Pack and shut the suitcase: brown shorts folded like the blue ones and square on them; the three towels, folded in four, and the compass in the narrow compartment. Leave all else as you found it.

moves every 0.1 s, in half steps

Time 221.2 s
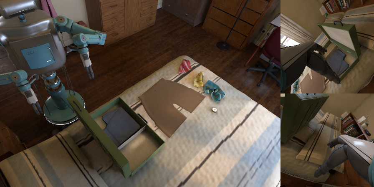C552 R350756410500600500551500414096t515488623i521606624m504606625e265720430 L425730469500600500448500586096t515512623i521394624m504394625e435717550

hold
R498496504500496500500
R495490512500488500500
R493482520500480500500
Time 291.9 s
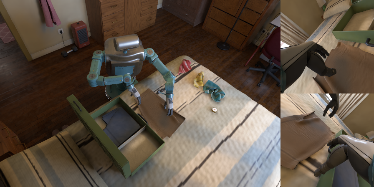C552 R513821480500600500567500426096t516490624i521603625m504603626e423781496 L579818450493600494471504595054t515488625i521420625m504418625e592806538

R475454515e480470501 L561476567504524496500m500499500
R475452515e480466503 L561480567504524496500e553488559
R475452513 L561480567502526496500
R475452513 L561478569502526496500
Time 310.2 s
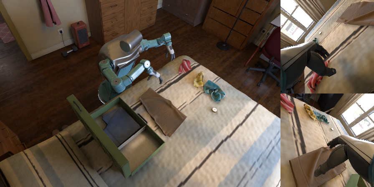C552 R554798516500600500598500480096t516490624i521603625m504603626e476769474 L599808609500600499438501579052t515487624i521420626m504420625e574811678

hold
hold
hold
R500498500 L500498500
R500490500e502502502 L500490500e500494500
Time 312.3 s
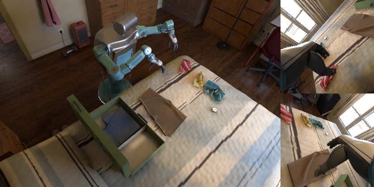C552 R553762517501600499598499479096t516490624i521603625m504603626e473747487 L598773609501600499439501579052t515487624i521420626m504420625e571772683

R502462498e495468516 L502462498e494450508
R500462498e495468516 L502460500e496448508
R500462500e497470516 L500462500500500500500e496450508
R502464500e499474518 L500464500e496452506
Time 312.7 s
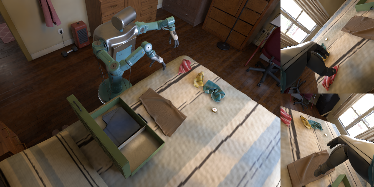C552 R553754516501600499598499479096t516490624i521603625m504603626e472740490 L599765609501600499439501579052t515487624i521420626m504420625e570761685

R502472498500500502500e499478518 L502470498e494456506
R502482498e499488514 L502480498500500500500e494468504
Re502502508 Le496486498
hold
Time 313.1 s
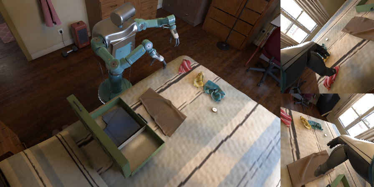C552 R554751516500600499598500480096t516490624i521603625m504603626e472738493 L599761609501600500439501579052t515487624i521420626m504420625e569755686

R500500498
L500498500500500500500
hold
hold
R500498500502500500500 L500502498
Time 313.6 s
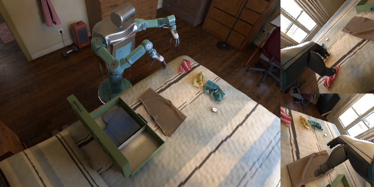C552 R554751516500600499598500479096t516490624i521603625m504603626e472738493 L599762609500600500439501579052t515487624i521420626m504420625e569755686

L502508496500498502500
R500500500 L506520492498494504500e500514492
L511534487498492508500e503526484
L511548481498490510500e501534484
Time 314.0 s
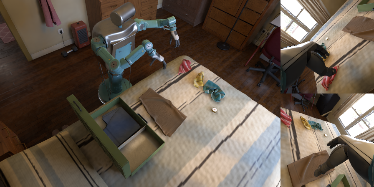C552 R554751516500600500598500479096t516490624i521603625m504603626e472738493 L600766607497600499436499577052t515487624i521420626m504420625e569758684

L511558473498488510500e501536480
L508570464500488510500e501544472
L504578456499488512500e502548466
L497586446499490512500e500552460
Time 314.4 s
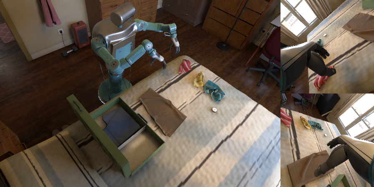C552 R554751516500600500598500479096t516490624i521603625m504603626e472738493 L601780600489599497430494571052t515487624i521420626m504420625e570766679

L487592435500490510500e498554454
L478594425502492508500e499554446
L466592416502496506500e499552440
L454588410e497548436
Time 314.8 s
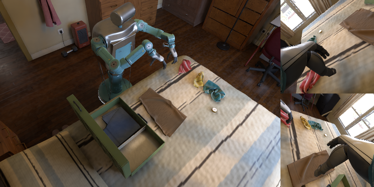C552 R554751516500600500598500479096t516490624i521603625m504603626e472738493 L597800585482598498427488567052t515487624i521420626m504420625e570777667

L443584403500504500500e495544432
L433576401500506496500e494538428
L425566402500510494500e494532426
L421554404498512490500e492528425
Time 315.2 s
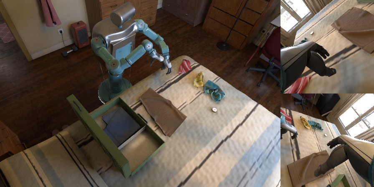C552 R554751516500600500598500479096t516490624i521603625m504603626e472738493 L583816564484599500429488570052t515487624i521420626m504420625e569786652

L418546410497514488500e492522427
L418536418497516486500e491516433
L419528428495516486500e491510437
L425520436495516486500e491506445
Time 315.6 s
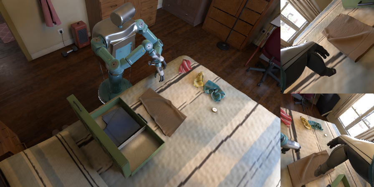C552 R554751516500600500598500479096t516490624i521603625m504603626e472738493 L566825546493600499437496577052t515487624i521420626m504420625e567789637

L433516447493516488500e490504451
L442510457493514490500e492502460
L454508468494512492500e494502468
L467504476496508492500e495500476
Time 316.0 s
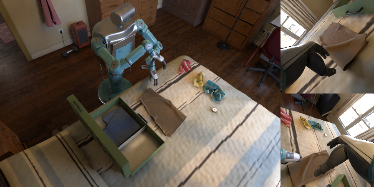C552 R554751516500600500598500479096t516490624i521603625m504603626e472738493 L555827537501600496444504583052t515487624i521420626m504420625e565790628

L479504487498506496500e497500486
L490500494e498498494
Le500500498
hold
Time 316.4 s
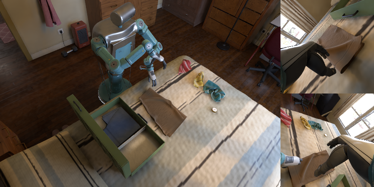C552 R554751516500600500598500480096t516490624i521603625m504603626e472738493 L552828534503600494447507585052t515487624i521420626m504420625e565790626

hold
L500500500
hold
R496504498t500506501i500494501m500497500
R486518491500504500500t500511501i500488501m500491500
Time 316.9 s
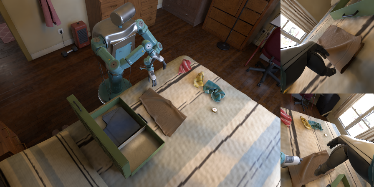C552 R553752516500600500598500479096t516491624i521602625m504603626e472738493 L552828534503600494447507585052t515487624i521420626m504420625e565790626

R473534485498508498500t499513500i500488500m500489499
R457550476498512498500t499506500i500497500m500490500
R447560471500514498500t500503500i500497500m500495500
R445566469500514498500t500503500i500497500m500499500
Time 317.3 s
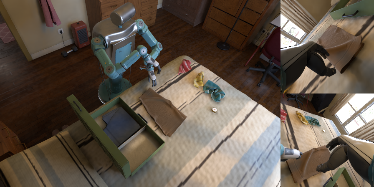C552 R545761511502600499596498472074t515502625i521592626m504591625e463746488 L551828534503600494447507585052t515487624i521420626m504420625e565790626

R446566467500514500500t500499500i500501500m500499500
R446566467500516500500t500501500i500501500
R447566469500516498500t500506500i500496500m500496500
R447566471498514498500t500501500i500498500m500499500
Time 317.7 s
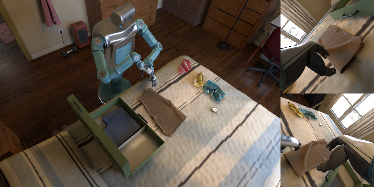C552 R534775505503600499592497461070t515504625i521590626m504590625e449755484 L551828534503600494447507585052t515487624i521420626m504420625e565790626

R455570476498512500500t500503500i500499500m500499500
R475578489500510500500t500497500m500501500
R492586502500508498500e476538509
R500590506498508498500e485538513
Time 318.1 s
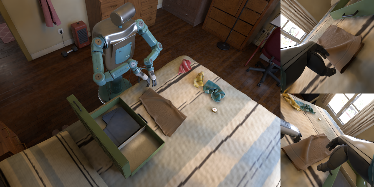C552 R528794502504600498588495453070t515504625i521589626m504589625e439764484 L552828534503600494447506585052t515487624i521420626m504420625e565790626

R502590508498508498500
R502590508500506498500
R502590508500506498500
R502590506498506498500
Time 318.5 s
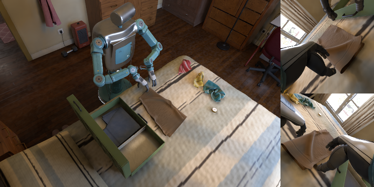C552 R528813503505600497586494449070t515504625i521589626m504589625e437773488 L552828534503600494447506585052t515487624i521420626m504420625e565790626

R500590508498506498500
R500590508498508498500e495536524
R502584506498508498500
R502568504
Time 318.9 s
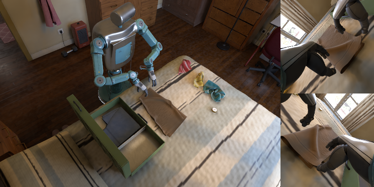C552 R528829505506600496583492445070t515504625i521589626m504589625e436781493 L552828534503600494447507585052t515487624i521420626m504420625e564790626

R500550504500502498500
R500526502
R500508500500502500500
hold
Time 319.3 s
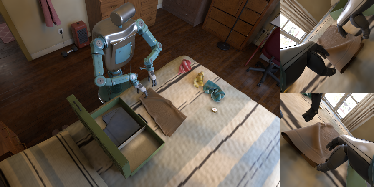C552 R528836505506600495582492444070t515504625i521589626m504589625e436784496 L551828534503600494447507585052t515487624i521420626m504420625e564790626

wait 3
R498498500
hold
hold
R500508500 L500512500i500499500m500499500
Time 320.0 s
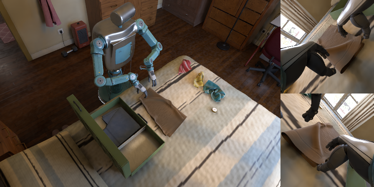C552 R528836505506600496582492444070t515504625i521589626m504589625e436784496 L551828534503600494447507585052t515487624i521420626m504420625e564790626

R502514500 L502524498498502498500t500506500i500493500m500494500
R504522502500498500500 L502536496m500494500
R504526504 L500544496500504500500
R504530504 L500550496500506500500
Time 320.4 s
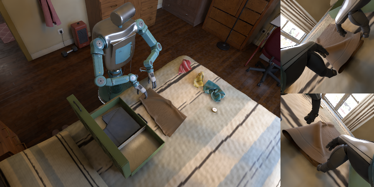C552 R529840505506600496583492444070t515504625i521589626m504589625e436786497 L552833534504600494448507585062t515491625i521414626m504415625e563792627

R504530502500498500500 L502550494
R502530502 L500548496498504500500
R502528502 L500546496498504500500e494506502
R504524502 L500540496498504500500
